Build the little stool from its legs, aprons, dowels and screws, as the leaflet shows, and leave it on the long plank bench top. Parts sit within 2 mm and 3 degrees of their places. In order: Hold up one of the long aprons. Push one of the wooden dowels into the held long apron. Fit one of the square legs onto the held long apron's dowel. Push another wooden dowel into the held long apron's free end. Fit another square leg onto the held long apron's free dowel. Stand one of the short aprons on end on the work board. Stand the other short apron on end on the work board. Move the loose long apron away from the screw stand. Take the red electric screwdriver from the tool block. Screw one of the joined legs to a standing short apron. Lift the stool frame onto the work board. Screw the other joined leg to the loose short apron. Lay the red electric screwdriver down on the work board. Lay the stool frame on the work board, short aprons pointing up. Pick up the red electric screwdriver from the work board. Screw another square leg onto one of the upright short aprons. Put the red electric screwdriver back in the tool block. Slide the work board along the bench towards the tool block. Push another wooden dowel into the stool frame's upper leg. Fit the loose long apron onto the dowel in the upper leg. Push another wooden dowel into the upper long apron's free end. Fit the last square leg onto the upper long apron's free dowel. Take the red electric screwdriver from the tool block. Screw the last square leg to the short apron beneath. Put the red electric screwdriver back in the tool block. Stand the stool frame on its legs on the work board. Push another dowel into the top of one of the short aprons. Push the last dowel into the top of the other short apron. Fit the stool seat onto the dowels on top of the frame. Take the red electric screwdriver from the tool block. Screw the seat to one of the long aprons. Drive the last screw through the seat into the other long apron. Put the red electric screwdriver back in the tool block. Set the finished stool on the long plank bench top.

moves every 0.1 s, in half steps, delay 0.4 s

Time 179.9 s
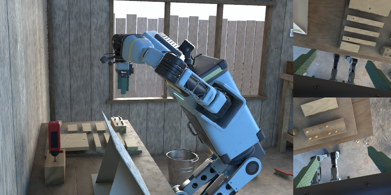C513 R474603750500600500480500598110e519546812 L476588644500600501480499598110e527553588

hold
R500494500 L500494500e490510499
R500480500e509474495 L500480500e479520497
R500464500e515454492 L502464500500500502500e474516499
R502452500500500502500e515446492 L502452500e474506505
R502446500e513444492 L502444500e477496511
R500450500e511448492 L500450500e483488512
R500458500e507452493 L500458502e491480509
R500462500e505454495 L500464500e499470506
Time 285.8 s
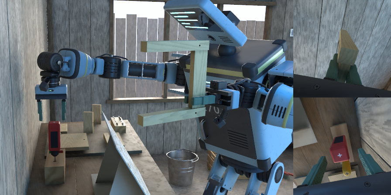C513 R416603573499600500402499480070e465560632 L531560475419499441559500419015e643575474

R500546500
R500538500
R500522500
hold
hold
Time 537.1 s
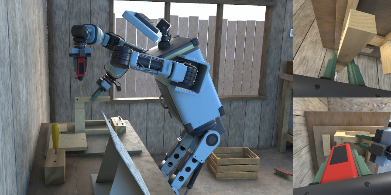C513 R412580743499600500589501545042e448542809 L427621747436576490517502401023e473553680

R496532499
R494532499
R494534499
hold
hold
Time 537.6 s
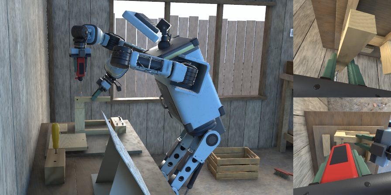C513 R412580743499600500589501545042e447543809 L427621747436577490517502401023e473553680

hold
R496532497
hold
R496532499
hold
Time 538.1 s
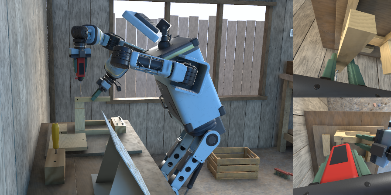C513 R411580743499600500589501545042e447543809 L427621747436577490517502401023e473553680

hold
hold
hold
hold
hold
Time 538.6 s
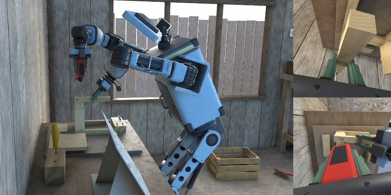C513 R412581743499600500589501545042e447543810 L427621747436577490517502401023e473553680

R496530497
R496532497
R496534497
R496534499
hold
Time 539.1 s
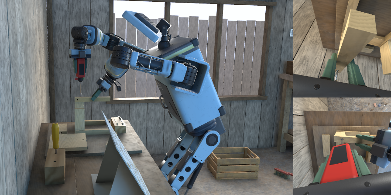C513 R411581743499600500589501545042e447543810 L427621747436577490517502401023e473553680

hold
R496534499
R496534497
hold
R496534497
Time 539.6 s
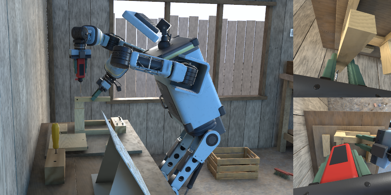C513 R411582743499600500589501545042e447543810 L427621747436577490517502401023e473553680

R496534499
R496534499
hold
R496534497
hold
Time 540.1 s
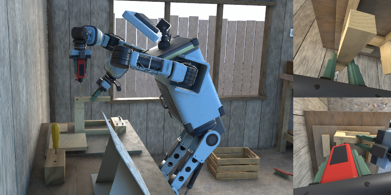C513 R412582743499600500589501545042e447544810 L427621747436577490517502401023e473553680

R496536499
hold
R494534499
hold
R496534497
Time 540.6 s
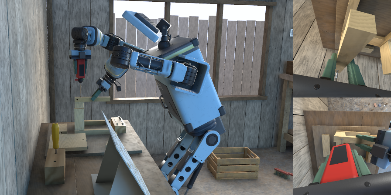C513 R412582743499600500589501545042e447544810 L427621747436577490517502401023e473553680

R496536497
hold
hold
R496534497
hold
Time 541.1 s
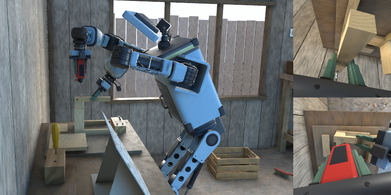C513 R411582743499600500589501546042e447544810 L427621747436577491516502401023e473553680

hold
hold
hold
hold
R496512499 L500502500
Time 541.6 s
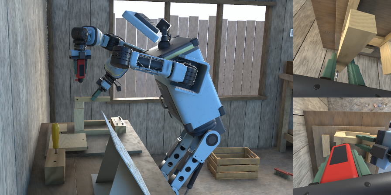C513 R411582743499600500589501546042e447544810 L427621747437577491516502401023e473553680

R496486499 L500502500500500500521
R502454500 L500500498
R514424502 L504498499
R537414507 L518478502
R552422511 L537462505
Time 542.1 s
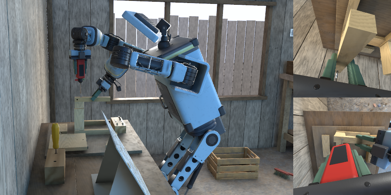C513 R411582743500600500589500545042e447544809 L427621747437577491516502401023e473553680

R550434514e522452517 L554460509
R538454511e524454513 L568470513
R521474505 L571484515
L560496512
L535504507
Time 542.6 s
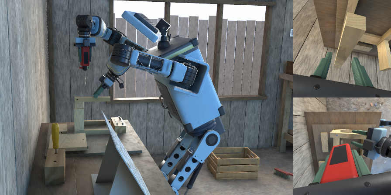C513 R419564745500600499590501544042e450536810 L432615748436577491516502401044e474550679

hold
hold
hold
hold
hold
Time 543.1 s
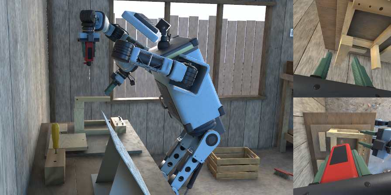C513 R423559746500600499590500544042e454530812 L446612751437577491516502401044e475546682

hold
R500502498
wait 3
R502490500e494508497 L502494500e500504498
R502474502500500502500e487512494 L502478502500500502500e495514491
R502462500e489508489 L500466502e494520489
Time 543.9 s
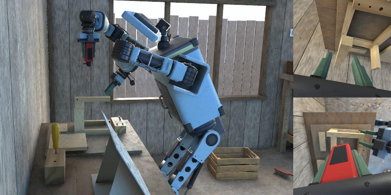C513 R423560746500600499590500544042e454530812 L446612751437577491516502401044e475546682

R500468500e490504487 L500470500e496522488
R498490498e488516487 L500490500500500498500e495532491
R496502499e491518491 Le495530493
L500506500
hold
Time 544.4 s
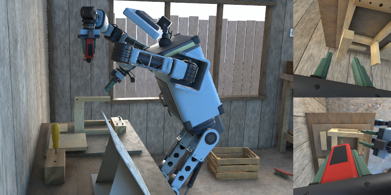C513 R423554746499600499590501544042e452531811 L446607751436576491516502401044e474548681

R502496502500500500500
hold
R500500500 B500501500
B500503500
L500500498 B500505500
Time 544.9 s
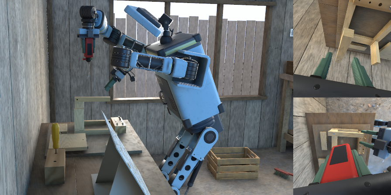C513 R423554746500600500590501544042e450534809 L446607751437577491516502401044e473553680

B499507500
B499509500
B499512500
L500500500 B499514500
B499516500
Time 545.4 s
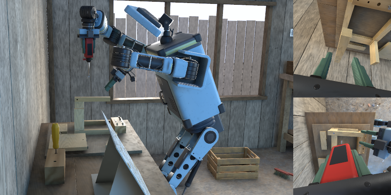C513 R423554744500600500590500544042e450534808 L447607749437577491516502401044e474553679

B499518500
B499520500
B499522500
B499524500
B498527500
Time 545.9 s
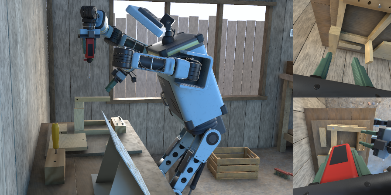C513 R426554737500600500590500544042e453534800 L449607742437577491516502401044e476553670

B498528500
B498530500
B498531501
B498533501
B498534500
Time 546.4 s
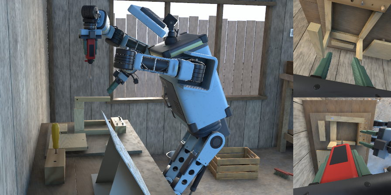C513 R429554724500600500590500544042e457534787 L453607729437577491516502401044e480553657

B498535500
B497536500
B497537500
B497538500
B498540500
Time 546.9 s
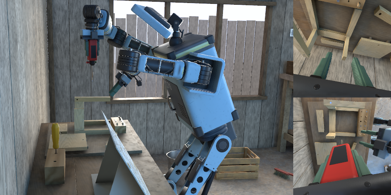C513 R434554708500600500590500544042e461534774 L457607713437577491516502401044e484553644

B498540500
B498540500
B497541500
B497541500
B497541500
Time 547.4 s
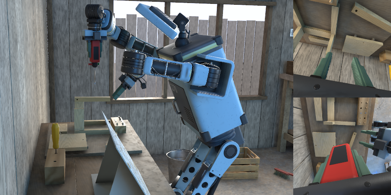C513 R440554688500600500590500544042e466534754 L463607694437577491517502401044e490553624

B497541501
B497541501
B498540500
B498540500
B497539500
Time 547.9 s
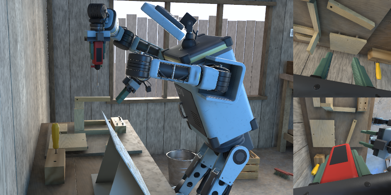C513 R447554665500600500590500544042e474534729 L470607670437577491517502401044e497553599

B497538500
B498538500
B498537500
B498536500
B498534500
